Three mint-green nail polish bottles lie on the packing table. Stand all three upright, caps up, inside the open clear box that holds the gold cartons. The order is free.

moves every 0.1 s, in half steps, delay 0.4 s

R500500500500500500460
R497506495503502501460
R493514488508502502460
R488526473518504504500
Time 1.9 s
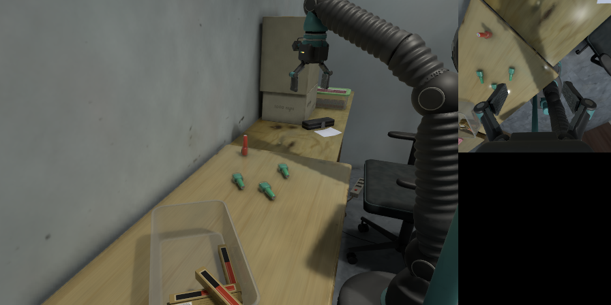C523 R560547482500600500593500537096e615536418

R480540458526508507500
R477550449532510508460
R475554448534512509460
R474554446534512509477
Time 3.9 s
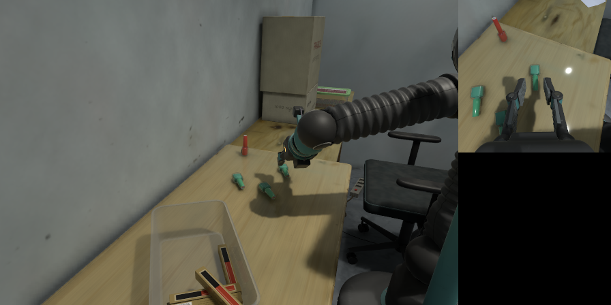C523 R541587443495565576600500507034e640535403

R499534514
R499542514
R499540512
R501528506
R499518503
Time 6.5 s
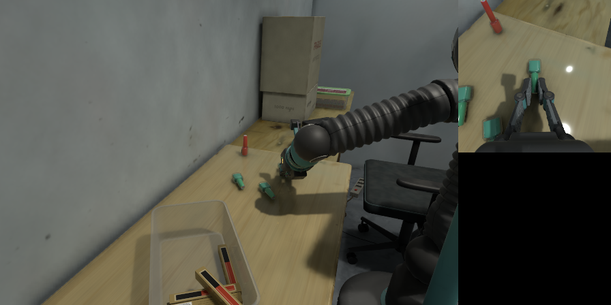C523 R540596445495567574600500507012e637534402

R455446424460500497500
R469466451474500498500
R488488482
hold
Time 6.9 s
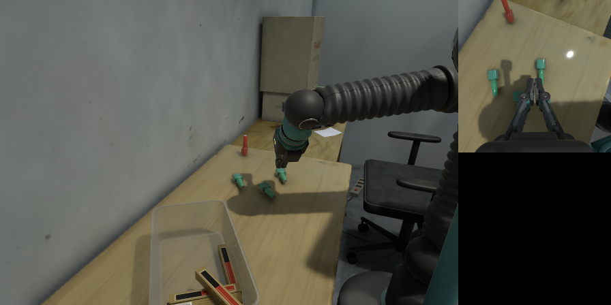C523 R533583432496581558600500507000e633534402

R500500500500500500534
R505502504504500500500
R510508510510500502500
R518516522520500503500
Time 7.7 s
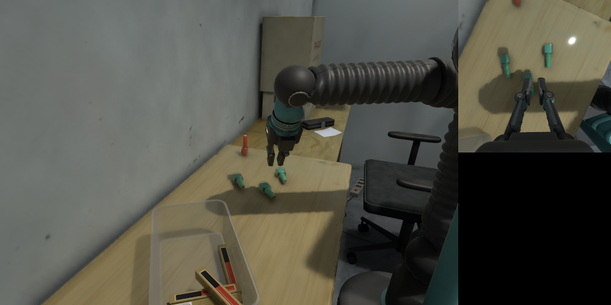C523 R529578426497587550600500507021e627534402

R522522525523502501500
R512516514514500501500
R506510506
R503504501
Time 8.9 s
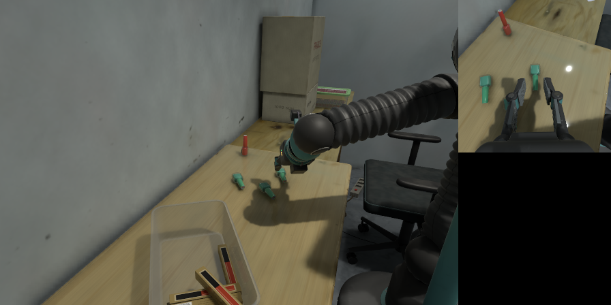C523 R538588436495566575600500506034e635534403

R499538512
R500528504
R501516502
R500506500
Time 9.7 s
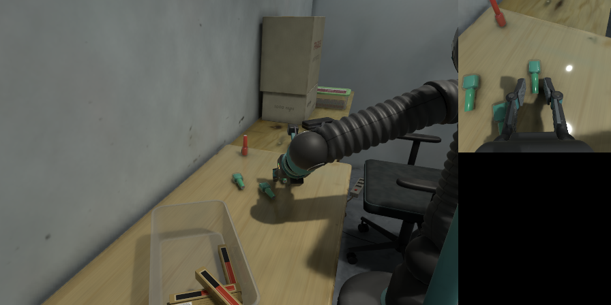C523 R538598439496566575600500505034e633534402

hold
R500500500500500500500
hold
hold
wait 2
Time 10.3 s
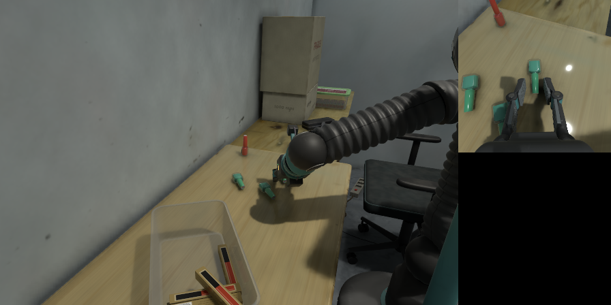C523 R538598439497566575600500504031e632534402

hold
R496482493497500499500
R492464484490500498500
R479448464479500500500
R466440445470500498500
R458436434464498496500
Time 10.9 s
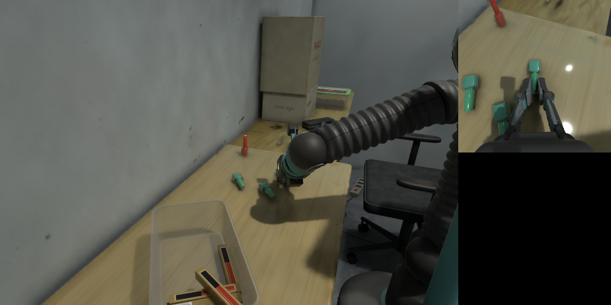C523 R538598439497566575600500504012e633534402

R457438428462498497500
R456442426461500498500
R454446427460500497500
R454452427458498497500
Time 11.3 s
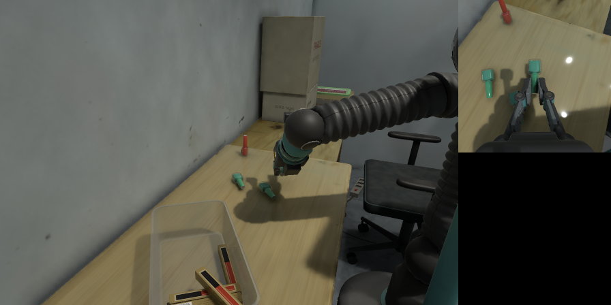C523 R534588432497575566600500504012e631534402

R456456426458498497500
R456460426460500497500
R454464427460500497500
R454470427459500499500
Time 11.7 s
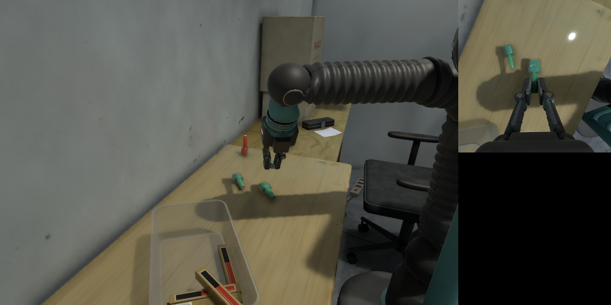C523 R524576417498591542600499505012e621534401

R456474426459500499500
R456480426458500497500
R454486427458500497500
R454492427458500497500
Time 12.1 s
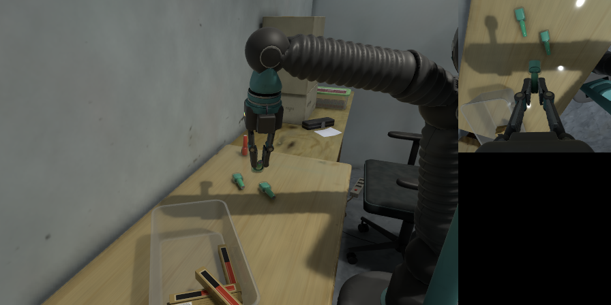C523 R515567401500599514600499506012e607536400

R453494425460500497500
R455498424460500497500
R456502426458500497500
R456504426456500498500
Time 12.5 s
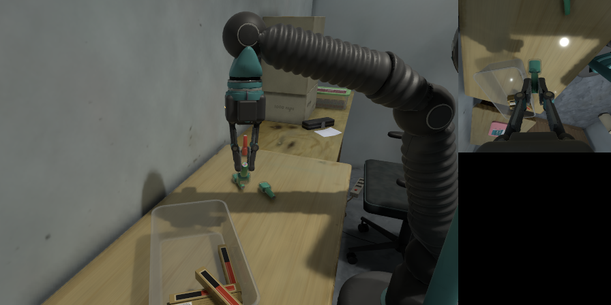C523 R506562386501599485600500507012e595540400

R455508429458500497500
R461510439465500498500
R471510454474500498500
R484510474484500500500
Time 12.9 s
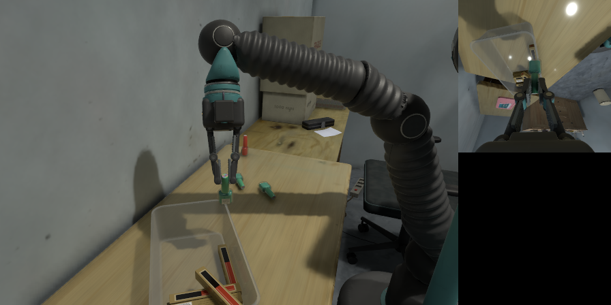C523 R496561370503591458600500507012e584544400

R494510489
hold
hold
hold
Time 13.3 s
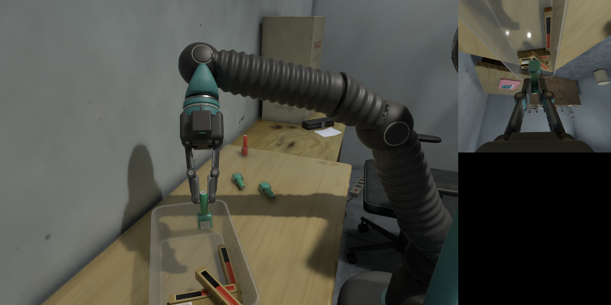C523 R488563357505577437600500508012e578548399

R501526502
R500552500
R500574500
R500580500
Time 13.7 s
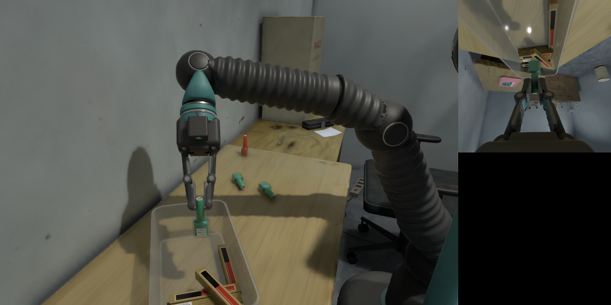C523 R488564356505576435600501508012e578548399

R501574502
R501558502
R501536502
R500520500
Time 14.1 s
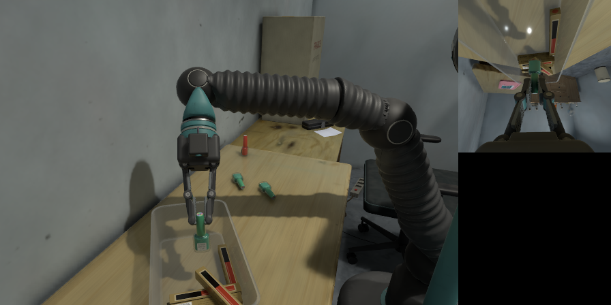C523 R488574356505575434600500508012e580546399

hold
R500502500
hold
hold
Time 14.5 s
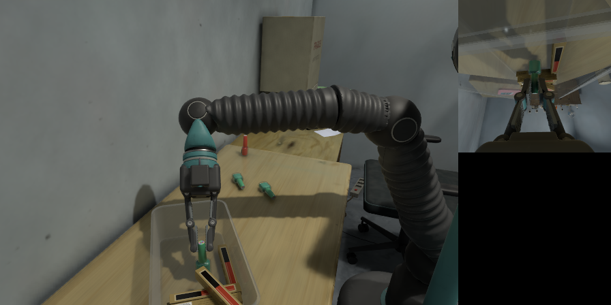C523 R488586356505575434600501508012e581546400

R500502500500500500522
hold
hold
hold
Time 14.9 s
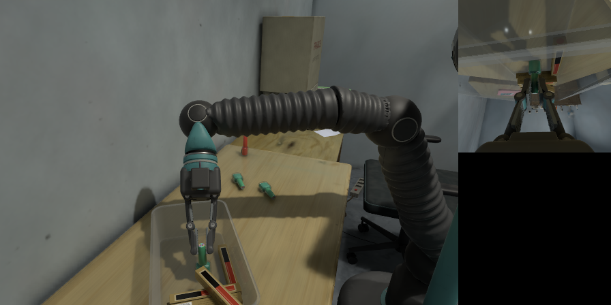C523 R488587356505575434600501508012e581545400

hold
hold
hold
hold
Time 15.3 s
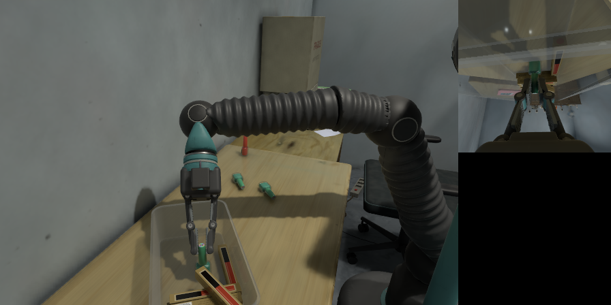C523 R488587356504575434600501508012e582545400

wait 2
R500482500
R500460500
R503434501502500499500
R505418504
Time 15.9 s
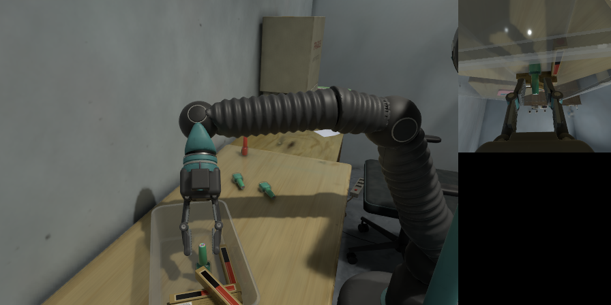C523 R488588356505575434600501508034e581545400

R510428515510500502500
R516454526520498503500
R526484536528496506500
R531506545533496507500
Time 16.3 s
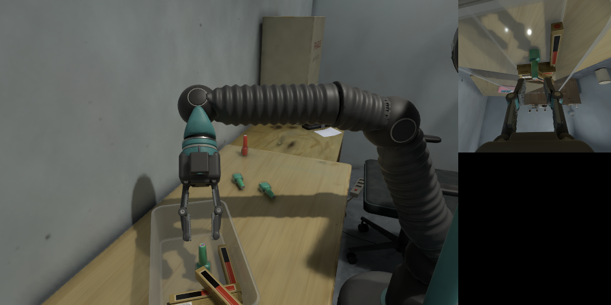C523 R488578356505576435600500508034e581546399

R536514551538496507500
R536518551540496506500
R536516551538494507500
R533516550539494509500
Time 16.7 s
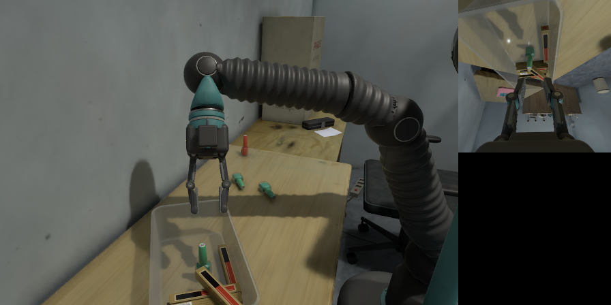C523 R492570362503585448600502510034e582545399

R534516552540496508500
R534516552540496506500
R533516550540496506500
R533516550539496509500
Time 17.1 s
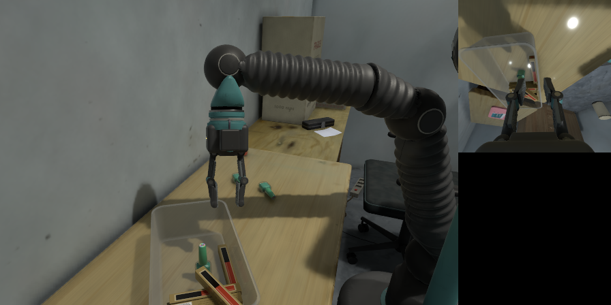C523 R499573373500596472599504514034e592541399

R536514551539496509500
R536514551540496506500
R533514550540496506500
R533514550538494507500
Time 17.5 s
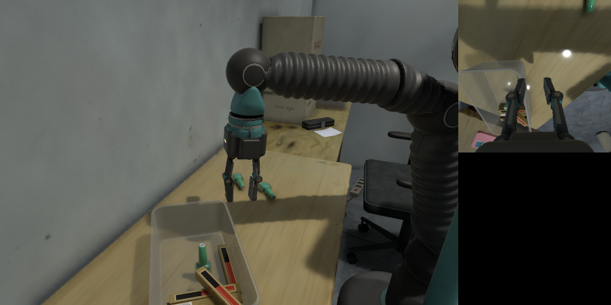C523 R506577384495600500598505518034e602538398

R534514552539494509500
R533514550539496509500
R535514549540496506500
R535514549540496506500
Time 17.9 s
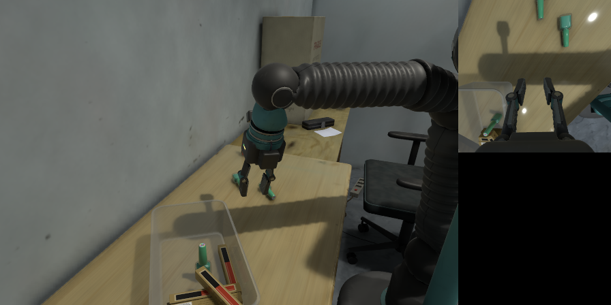C523 R514580395489595528597505523034e613535399

R533514550538496507500
R532514547535496506500
R526514536528498506500
R518512525521498505500
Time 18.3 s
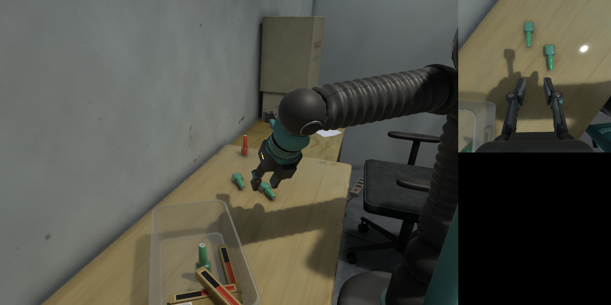C523 R521583405483583553596503527034e623534401

R509510513
R505506504504500500500
hold
R500502500
